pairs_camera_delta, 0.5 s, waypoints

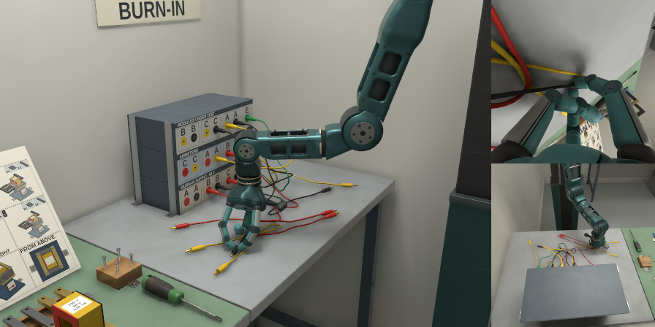R -18 198 1178, -19 95 -25, -27 -29 -92, 20, tips 0 30 106, 10 6 149, -11 6 150. Base. Camera 1441, -1 -94 -34

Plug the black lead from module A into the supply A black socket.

position x=+0 y=-7 z=-2 rotation rx=-0.2 ry=+0.2 rz=+0.2 grip=-1 index index_x=-21 index_y=-12 index_z=-15 middle middle_x=+21 middle_y=-12 middle_z=-15
